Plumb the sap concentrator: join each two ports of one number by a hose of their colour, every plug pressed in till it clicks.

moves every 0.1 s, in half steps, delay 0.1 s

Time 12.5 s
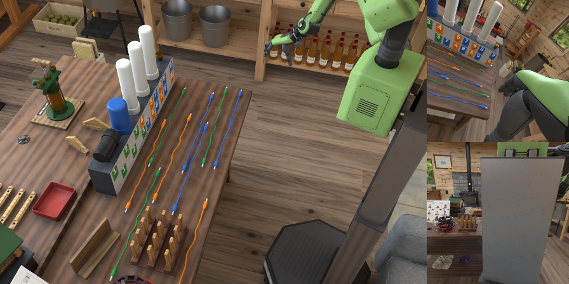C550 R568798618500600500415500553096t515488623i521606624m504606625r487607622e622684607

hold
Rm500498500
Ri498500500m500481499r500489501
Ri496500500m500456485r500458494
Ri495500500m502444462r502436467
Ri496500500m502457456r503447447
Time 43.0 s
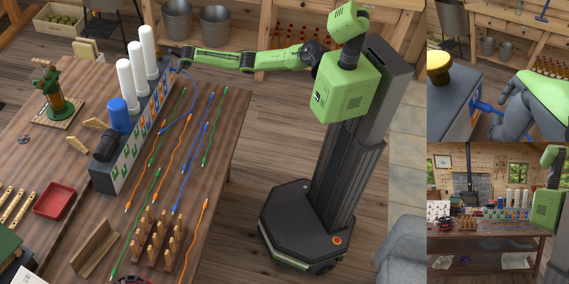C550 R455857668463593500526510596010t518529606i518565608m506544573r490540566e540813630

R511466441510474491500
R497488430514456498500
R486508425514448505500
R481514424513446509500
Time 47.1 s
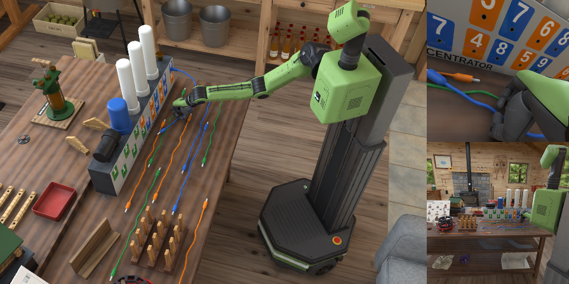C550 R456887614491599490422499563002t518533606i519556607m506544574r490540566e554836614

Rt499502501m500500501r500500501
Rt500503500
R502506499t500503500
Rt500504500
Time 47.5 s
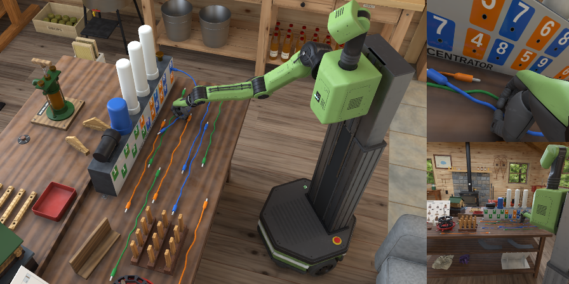C550 R456887613491599490422499563000t517538606i519556608m506544574r490540567e554836614

Rt500504500
R504496499500500500500t500504500
R506480500502498501500t500504500
R513466503506492509500t500504500
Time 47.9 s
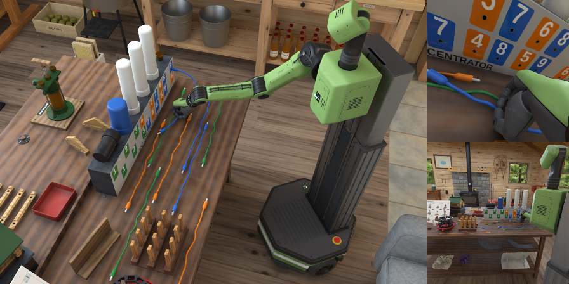C550 R457886613491599490422499563000t517541607i519557609m506544574r490540567e554836614

R518454505511484518500t500505499
R528468503512478520500t500502498i500497498
R529496498509476516500t501506496i501492496m500500498r500500498
R522524496505482509500t502510493i502488493m500500497r500500497
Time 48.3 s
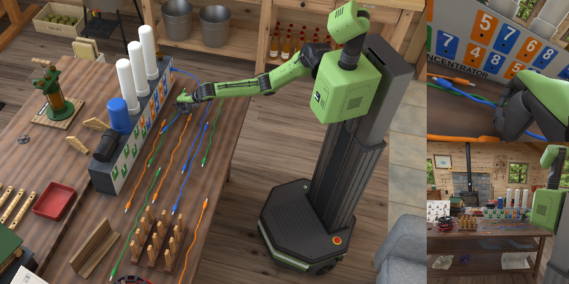C550 R461879614481598495416486553000t517543607i518558609m506544574r490540566e562838622

R512534497501492502500t503513492i503486492m500500497
R503528497497500497500m500500497r500500497
Rm500500497r500500497
Rm500500497
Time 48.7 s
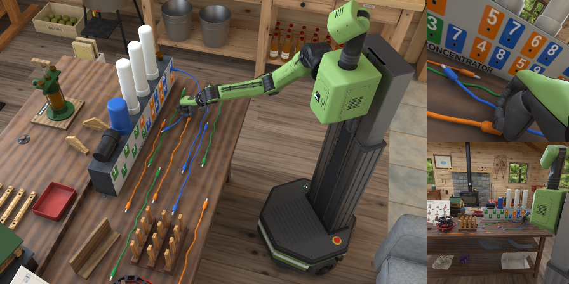C550 R463884614479598494414485548000t517543607i518557609m506544570r490540562e566839623

Rm500500497r500500497
Rm500500497
R501508502m500500497r500501497
R501508502500500500500t503512492i503487492
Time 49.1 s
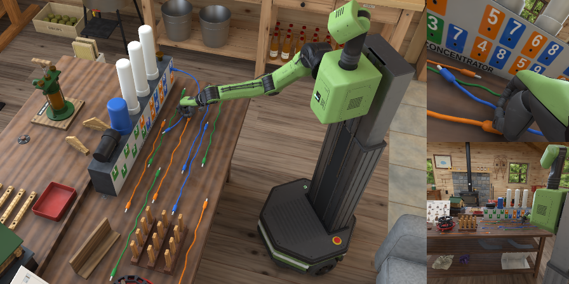C550 R463884613480598494414485548000t517543607i518557609m506544566r490540559e566840623

Rt502504495i502494494m500500501r500500501
Rt501491499i500505498m500500506r500499505
Rt500483501i499512499m500499508r500500507
Rt500481501i498513500m500500506r500500506
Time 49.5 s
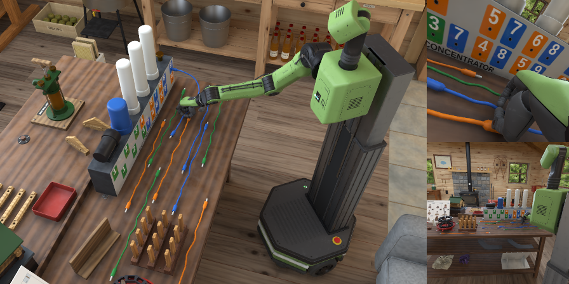C550 R463884613480598494414485548000t517541605i519558607m507544569r490540561e566840623

Rt500482502m500500504
Rt500484502i499503500
Rt501488502
R500508508t502490503
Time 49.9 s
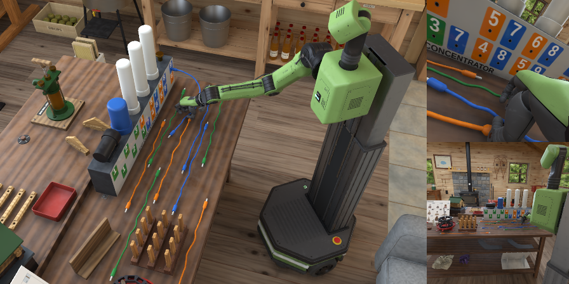C550 R463883613479598494414485548018t515524605i517570608m507543574r490540566e566840622

R503498510502498501500t503493502
R508482512505496505500
R512466513506494509500t501497500
R511448511509492510500t500502500
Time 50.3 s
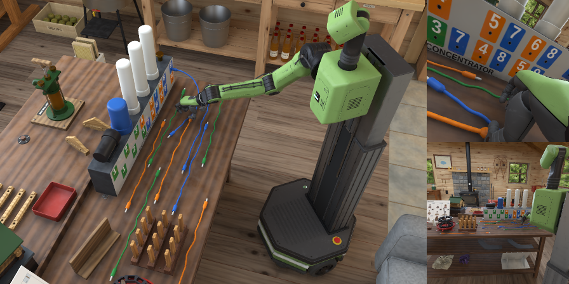C550 R464880614477597496413481545025t518516607i517570608m507543575r490540566e568839626

R510428506512490513500t499506500
R505410503512488515500t499507500
R502398501514486519500t499505500
R502404499515486517500
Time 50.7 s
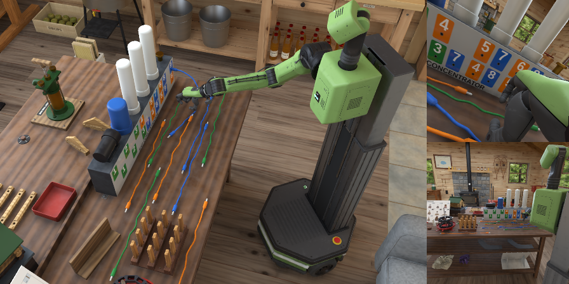C550 R465866615469595501412470537019t518522607i517570608m507543575r490540566e570836632

R502438499509492510500
hold
R499500498500500500500
hold
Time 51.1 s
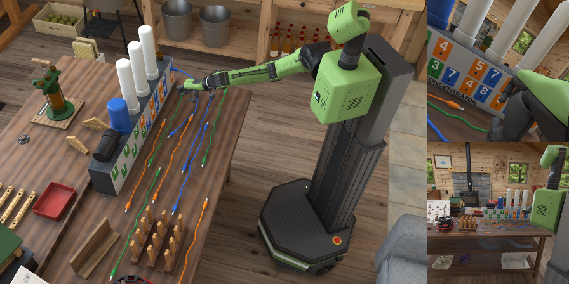C550 R465855615463593505413463531018t517524607i517570608m507543575r490540566e571832638

R500500500
R499498496498500501500t500503500i501495500
R490494480491502505500
R479496460479504506500i501495500
R470522444467510501500t500503500
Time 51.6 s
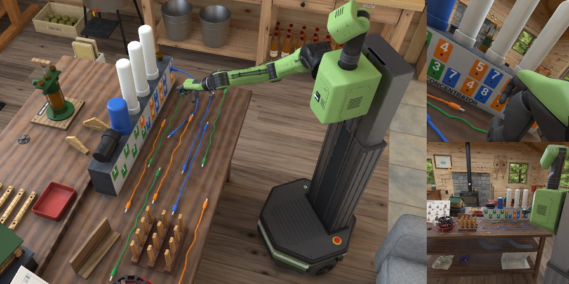C550 R464855613462592503413463532014t517526607i518566608m507543575r490540566e570833637

R466550435461516494500i500499500
R469568438462516490500t500499500i500499500
R474572449470514488500t500501498i500496498m500500499r500500499
R483566467478512487500t500500499i500499500m499500500r500500501
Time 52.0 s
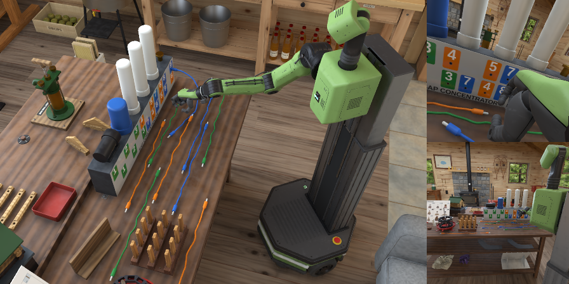C550 R458863601463592484416475548010t517529607i518564608m507543575r490540566e565839622

R490554480487510489500t500504498i500496498m500500499r500500499
R495544491491506490500t500501501i499502501m500500501r500500501
R499536496496504493500i500502501
R499520498m500500501
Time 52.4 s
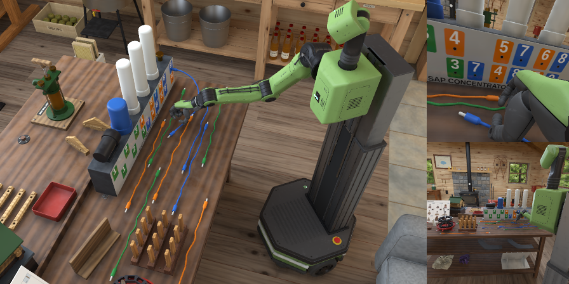C550 R455875595469592475418488556007t517530605i518561607m506543574r490540566e562841614

R500506500499500498500
hold
hold
R489516484495502497500
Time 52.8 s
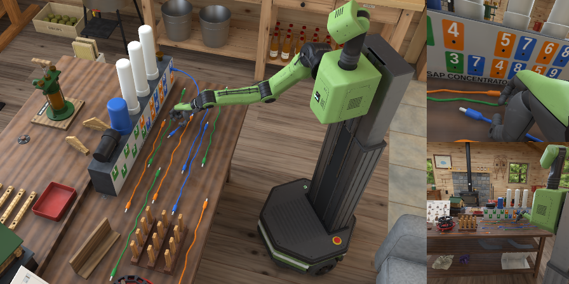C550 R455877595471592475418490557009t517530607i518564608m506543575r490540567e562841613

R479530470490504494500
R479540468490504492500
R484536479493504491500
R493532489496504493500
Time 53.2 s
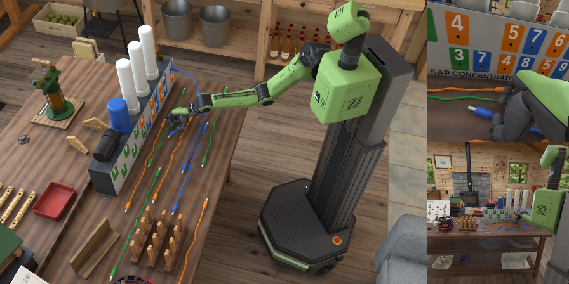C550 R452884590474592470419497559009t517530607i518564608m506543575r490540567e557841606

R499524496498502494500
R500514500
hold
hold
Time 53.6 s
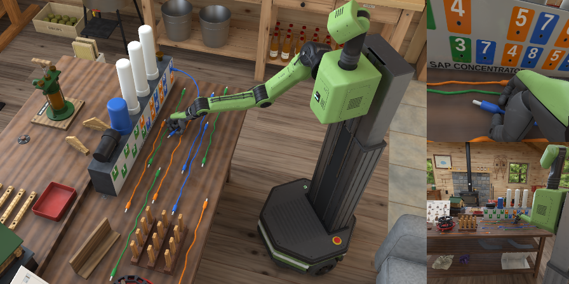C550 R452887589477592469420500560009t517530607i518564608m506543575r490540567e556840604

Rt500505500i500496500
R501504502i500495500
R500504500i500495500
Ri500495500
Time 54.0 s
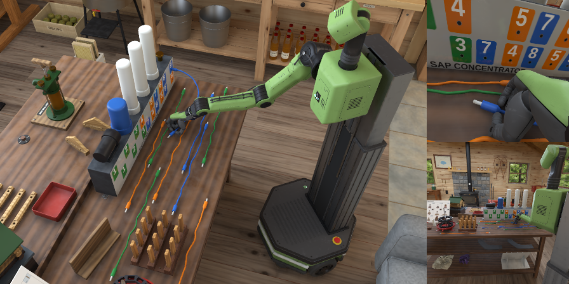C550 R452887589477592469420500560004t517533607i518561608m506543575r490540567e555840604

R501504502i501495500
Rt500499500i500499500
Rt501503497i501495496m500500498r500500498
Rt501509494i502490493m500500497r500500497
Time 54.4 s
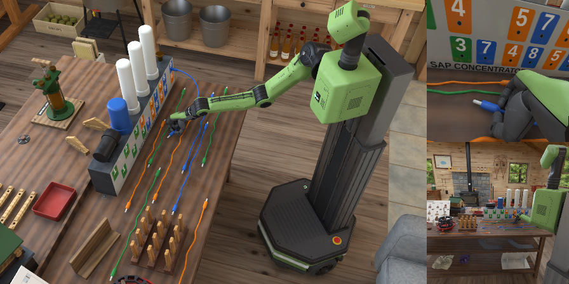C550 R451887589477592469420500560002t518533607i518558608m506543575r490540566e555840604

R501498504t502513492i503487491m500500497
R506474513504500505500t501510496i502491496m500500497r500500497
R507444525507498511500t500504499i500496499m500500497r500500497
R506414538509500516500i500496500m500500497
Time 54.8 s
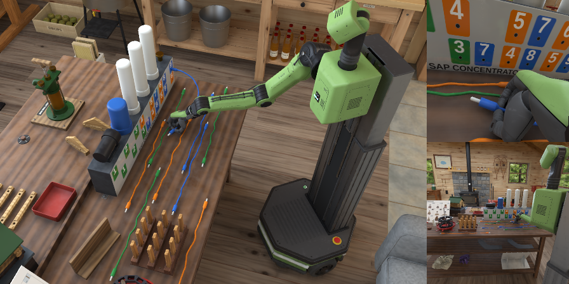C550 R452883591474592471420496560000t518536605i520554606m506543570r490540562e558841608

R499392548507506517500t500505499i500495499m500500497r500500497
R493386558501520512500t500507498i501494498m500500497
R488390561495532504500t501509496i502492496m500500497r500501497
R485408560488544495500t501511495i502490495m500500497r500501497
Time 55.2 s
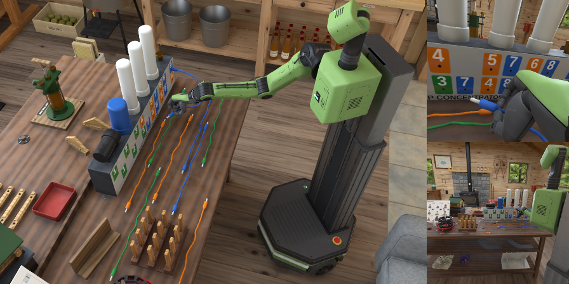C550 R451861603463590477429489569000t518536606i519554607m507543567r490541559e556836618

R489428557484550488500t502512493i502489493m500500497
R493448552483552482500t501511494i500490494m500501498r500501498
R497462549482552480500t501510495i501491495m500501498
R501478549481552482500t501508497i501493497r500501499
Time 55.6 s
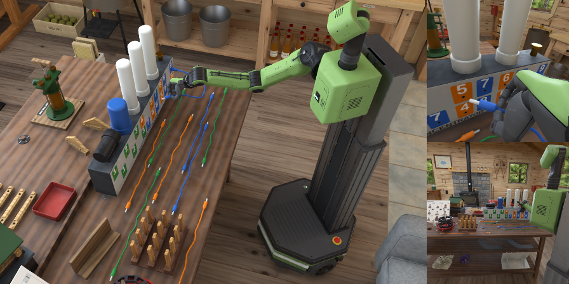C550 R449849613465591478457505590000t518536606i522553607m507544564r490542556e546828617

R504492553482554488500m500501499r500501499
R512514559484554494500t501508496
R518536566486556502500i500492496
R527570567489552507500t502510495i502491495
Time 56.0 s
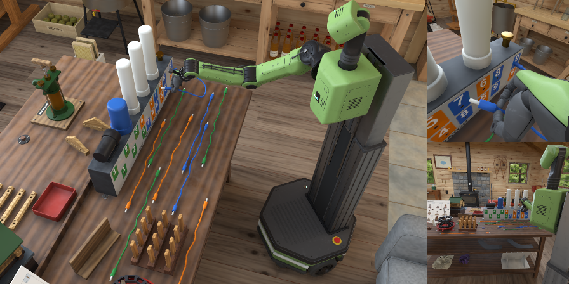C550 R450850623463591480490517598000t517536606i519553608m507545563r490543555e541824617

R531596566492548508500t502508496i502493496
R528610559493540506500
R517606547491534505500
R505590534491522505500t502510495i500491495
